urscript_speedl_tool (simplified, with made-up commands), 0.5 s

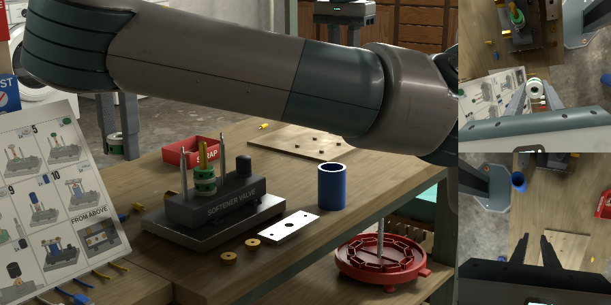R 238 313 1388, 0 100 0, -73 0 69, 32. L -186 319 969, 0 100 0, 74 -1 -68, 43. Base. Camera 538, -1 32 95, 100 4 0

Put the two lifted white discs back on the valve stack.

right: speedl(in_tool([-0.002, 0.000, 0.000, 0.00, 0.00, 0.00]), a=5)
right: rq_move(192)
left: speedl(in_tool([0.234, -0.031, -0.011, 0.00, 0.00, 0.00]), a=5)
left: rq_move(189)
set_base([0.000, 0.000, 0.000])
